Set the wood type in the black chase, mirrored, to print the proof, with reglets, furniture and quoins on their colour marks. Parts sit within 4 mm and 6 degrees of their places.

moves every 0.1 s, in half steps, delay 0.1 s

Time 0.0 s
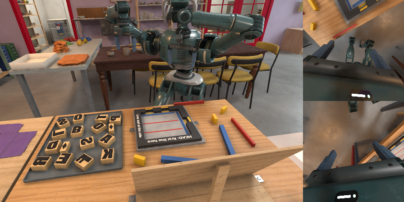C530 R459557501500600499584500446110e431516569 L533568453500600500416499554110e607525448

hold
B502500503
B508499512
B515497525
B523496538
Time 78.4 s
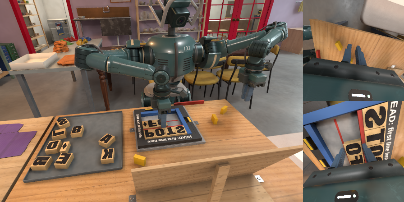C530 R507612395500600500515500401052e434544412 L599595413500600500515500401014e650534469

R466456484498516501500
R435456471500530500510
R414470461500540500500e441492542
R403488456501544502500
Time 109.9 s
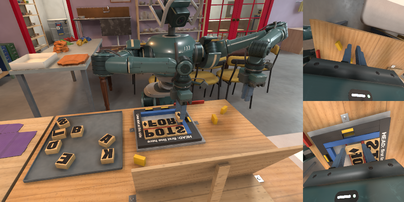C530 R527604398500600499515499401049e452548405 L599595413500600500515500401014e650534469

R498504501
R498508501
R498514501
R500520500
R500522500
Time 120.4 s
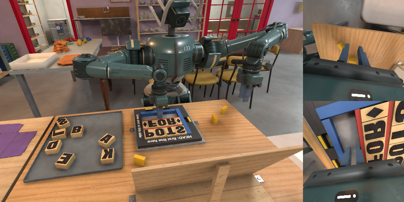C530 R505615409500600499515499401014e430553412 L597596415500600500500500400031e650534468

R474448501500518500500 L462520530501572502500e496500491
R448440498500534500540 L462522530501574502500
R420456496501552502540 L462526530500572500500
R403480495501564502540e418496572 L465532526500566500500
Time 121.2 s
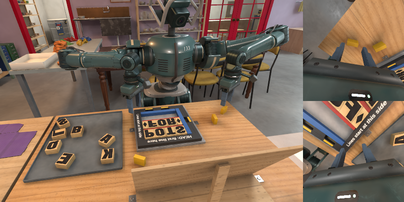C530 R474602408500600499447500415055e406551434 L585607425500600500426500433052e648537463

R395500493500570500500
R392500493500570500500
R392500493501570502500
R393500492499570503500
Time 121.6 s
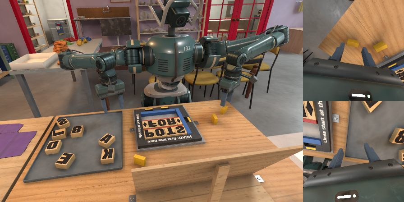C530 R450602407501600500411501454063e395558454 L585607425499600501426500433052e649537463

R395500493499568503500
R393500494501568502500
R392500493500570500500
R393500492498570501500
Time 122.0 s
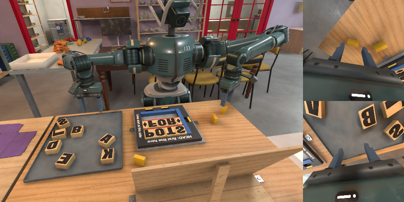C530 R429602406500600500400500499063e391563469 L585607425499600501426500433052e649537463

R393500492499570503500e501514531
R393502492499568503500e501514519
R402508493500564500500
R416516496500554500500 L500500500
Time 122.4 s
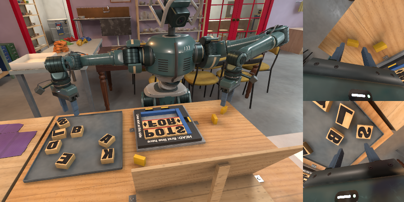C530 R403602404500600500416500555063e391566476 L585607425499600501426500433052e649537463

R445522496499536503500
R473522496499518503500
R492514498
hold
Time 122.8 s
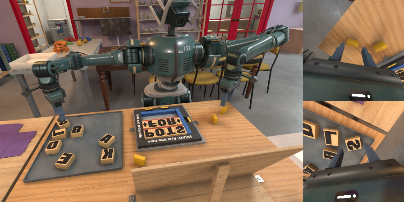C530 R393607404500600500432500573063e391566478 L585607425499600501426500433052e649537463

hold
hold
hold
R502512499
R503522501
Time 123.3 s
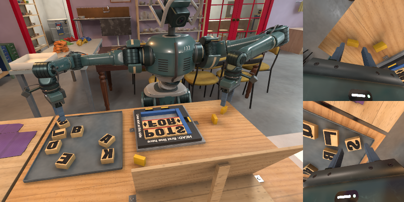C530 R393607404499600500432500573063e391566478 L585607425499600501426500433052e649537463

R501528502
R501528502499500498500
R502522499
R500512500500500500481
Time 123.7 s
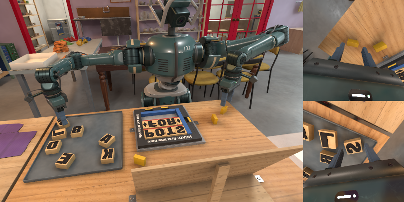C530 R393613404500600500431500573063e391566479 L585607425499600501426500433052e649537463

R500506500
hold
hold
R500498500
R500484500500500500493
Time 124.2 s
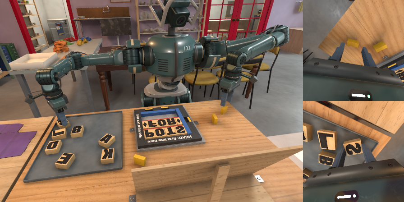C530 R393614404500600500431500573049e391566479 L585607425499600501426500433052e649537463

R503466501500498500500
R520446501500484500500
R544434502500468500500
R572448503500446500500
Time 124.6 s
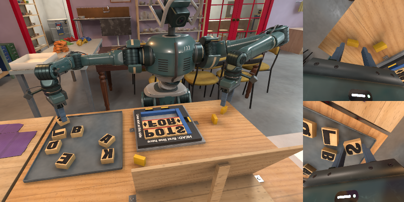C530 R394609404500600500430500571049e391566478 L585607425499600501426500433052e649537463

R594472504502430499500
R603490506502422499500
R604498505502420499500
R604502505500420500500
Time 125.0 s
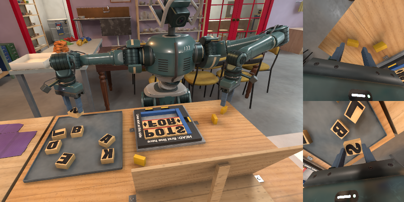C530 R414600405500600500404500528049e391564474 L585607425499600501426500433052e649537463

R604502505500420500500
R605500507502420499500
R604500505502422499500
R604500505501422497500e519476435
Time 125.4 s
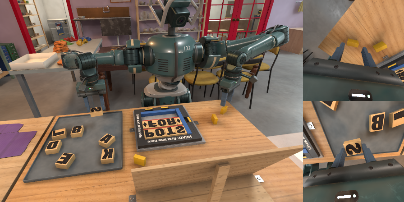C530 R436600406499600500405499467049e392561464 L585607425499600501426500433052e649537463

R603500506499422498500e524470431
R603500506499422498500
R602500504500422500500
R603500503502420499500
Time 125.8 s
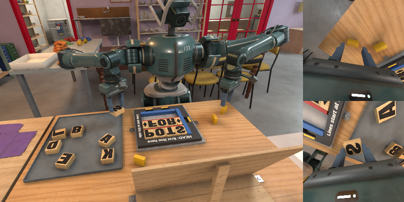C530 R459600407499600499440499420049e398555448 L585607425499600501426500433052e648537463

R603502503501422497500
R594508504499428498500e558480425
R580514504499438498500e557482438
R553518503500460500500
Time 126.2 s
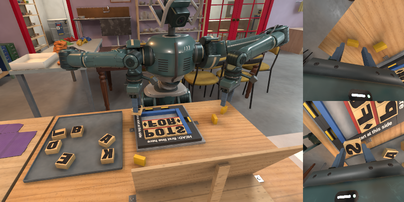C530 R481601408499600499494499400049e410550430 L585607425499600501426500433052e648537463

R527520501502480499500
R510514501
R502504499499498498500
hold
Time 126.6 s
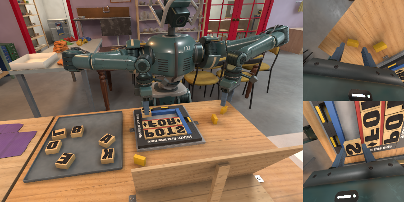C530 R489604408500600500515500401049e416550423 L585607425499600501426500433052e649537463

hold
R498506501500502500500
R498512501
R500520500
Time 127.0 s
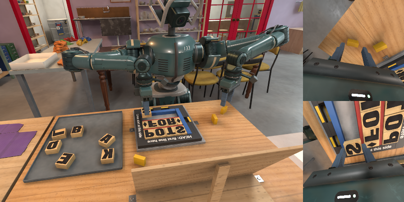C530 R489605408500600499515499401049e415550424 L585607425499600501426500433052e649537463

R500526500
R498526501
R496520501
R496514501
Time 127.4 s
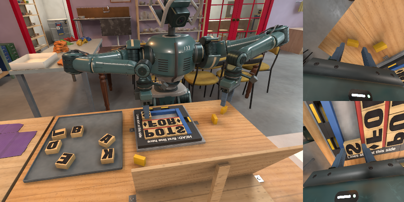C530 R489609408500600499514499401049e415552423 L585607425499600501426500433052e649537463

R497508499500500500510
R500504500500500500503
hold
hold
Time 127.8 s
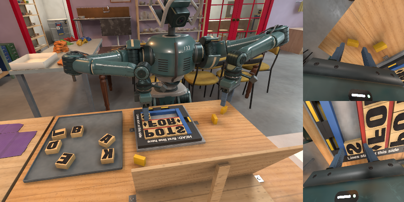C530 R488612408500600499514499401055e415553424 L585607425499600501426500433052e649537463

hold
hold
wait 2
R500484500
R495468496500502500500
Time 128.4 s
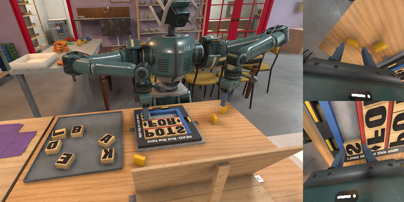C530 R488612408500600499514499401052e415553424 L585607425499600501426500433052e649537463

R476456478500512500500
R455456458500522500510
R438468443500530500500
R429486437501534502500
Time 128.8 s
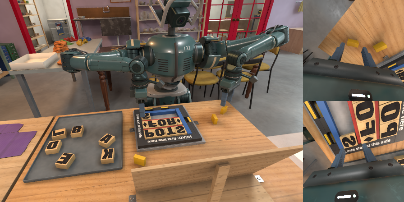C530 R483604403500600499506499400055e412551427 L585607425499600501426500433052e649537463

R424496433501536502500e479504526
R424500433498536501500e482502524
R426500432498536501500e484502520
R427504433498536501500
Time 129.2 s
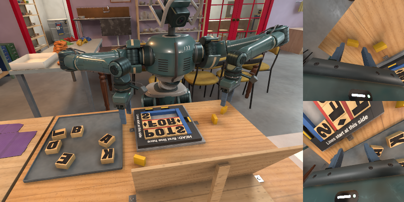C530 R469602391500600500483500402062e406552433 L585607425499600501426500433052e649537463

R432510437500532500500
R441518448500528500500
R462522468498518501500
R482522483498508501500
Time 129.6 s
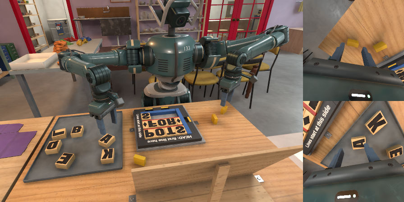C530 R452604376500600500456500410062e405554435 L585607425499600501426500433052e649537463

hold
R499504498
hold
hold
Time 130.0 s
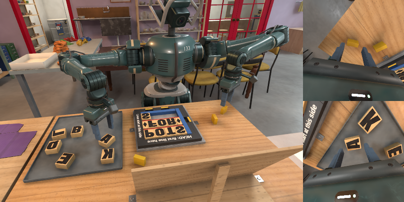C530 R450607374500600500453500412062e405555435 L585607425499600501426500433052e649537463

R503512501500502500500
R503522501
R503528501
R503528501
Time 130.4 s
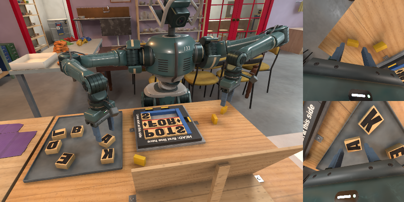C530 R450610374500600500452500412062e405555435 L585607425499600501426500433052e649537463

R500522500
R500514500500500500482
hold
hold
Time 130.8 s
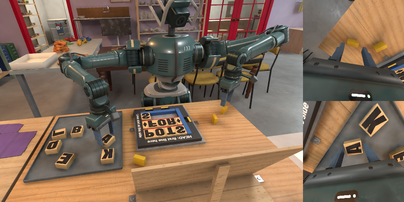C530 R450614374500600500452500412056e405557434 L585607425499600501426500433052e649537463

hold
R500496500
R500482500
R503466501500504500493
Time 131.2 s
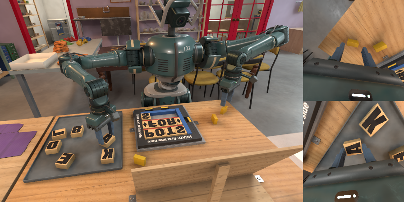C530 R450614374500600500452500412049e405557434 L585607425499600501426500433052e649537463

R517448511500524500500
R532438522500548500500
R547452534500566500500e507476496
R554474538502578499500
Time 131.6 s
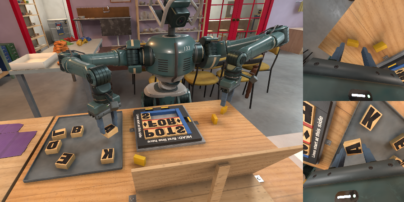C530 R454604377500600499437499422049e406554434 L585607425499600501426500433052e649537463

R557490542502584499500
R557496542502584499500
R557498542502584499500
R558500540502584499500
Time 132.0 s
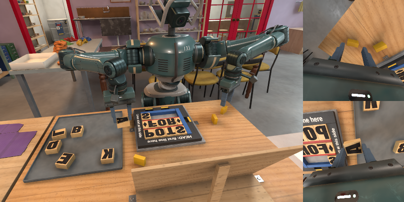C530 R467600386500600500402500479049e407551432 L585607425499600501426500433052e649537463

R558500540500586500500e518484481
R557500542500586500500e523478480
R557500542502584499500e524480479
R557500542502584499500e529482476
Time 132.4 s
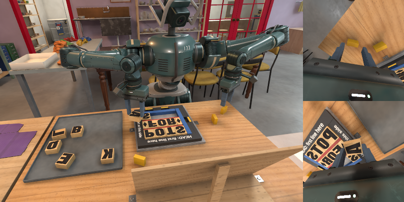C530 R479600394500600499406500534049e411548428 L585607425499600501426500433052e649537463

R557500542500586500500e533480473
R555502540500584500500e537478473
R555508540502582499500
R552514538502578499500
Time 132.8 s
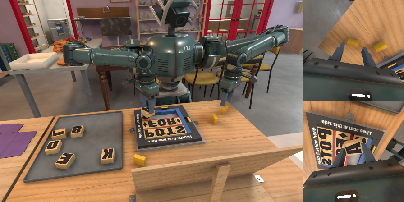C530 R493600404500600499450501587049e419543423 L585607425499600501426500433052e649537463

R537520526500556500500
R520520516500532500500
R507514507502514499500
hold
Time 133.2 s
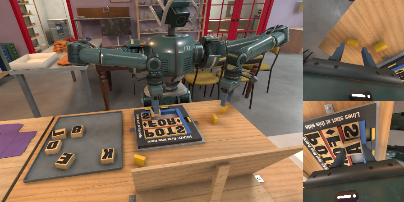C530 R500604409500600499484501599049e425542418 L585607425499600501426500433052e649537463

R499500498
hold
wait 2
R500504500498502501500
R501512502
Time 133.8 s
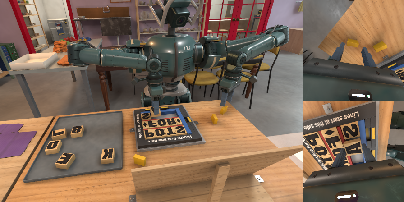C530 R500605409500600499485501599049e425542418 L585607425499600501426500433052e649537463

R501520502
R498526501
R497524499
R496520501
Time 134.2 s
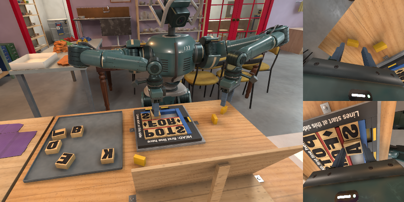C530 R500609409499600498485501599049e426544417 L585607425499600501426500433052e649537463

R497512499
R498508501502500499510
R500504500502500499503
hold
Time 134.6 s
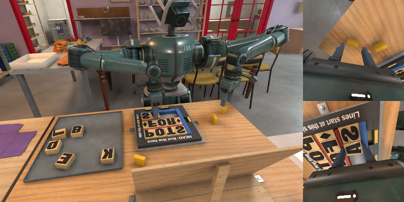C530 R499612409500600499485501599050e425545417 L585607425499600501426500433052e649537463

hold
hold
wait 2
R500484500
R492466498498498501500
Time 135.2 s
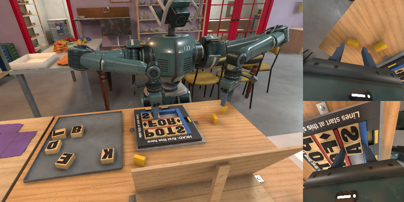C530 R499612409500600499485501599052e425545417 L585607425499600501426500433052e649537463

R463456491498482501500
R431456483500464500510
R409472479502452499500e426512566
R400488476500448500500e426522573
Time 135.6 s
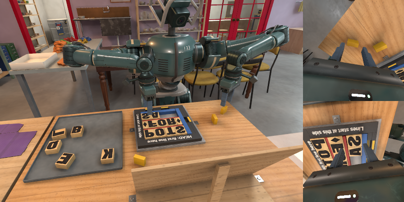C530 R491603407500600499472501596057e418544423 L585607425499600501426500433052e649537463

R396498473500446500500e433532573
R394500475500444500500e443532574
R394500475498442501500
R396500473498444501500
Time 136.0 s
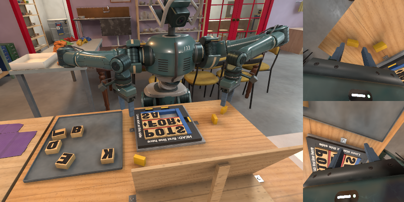C530 R468602402501600500437501578062e403550439 L585607425499600501426500433052e649537463

R394500475499444503500
R394500475499444503500
R395500472498444501500
R395500472498444501500
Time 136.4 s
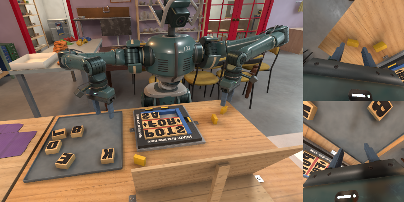C530 R442602396501600500409501541062e396557453 L585607425499600501426500433052e649537463

R394500475499444503500
R394500475499444503500
R394500475500442500500
R396502473498444501500
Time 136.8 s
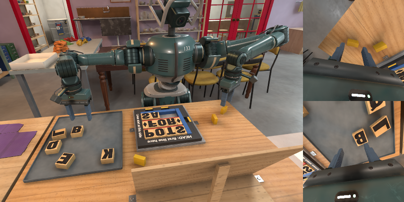C530 R419602391500600500400500500062e393560460 L585607425499600501426500433052e649537463

R403508473498448501500
R415516477499454503500
R445522486499470503500
R476522492498486501500
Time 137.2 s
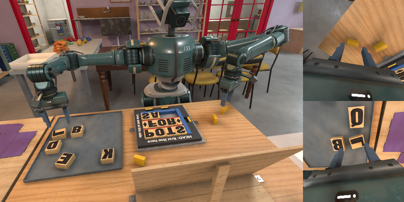C530 R399605386500600500406500465062e393560460 L585607425499600501426500433052e649537463

R492514496498494501500
hold
hold
hold
hold
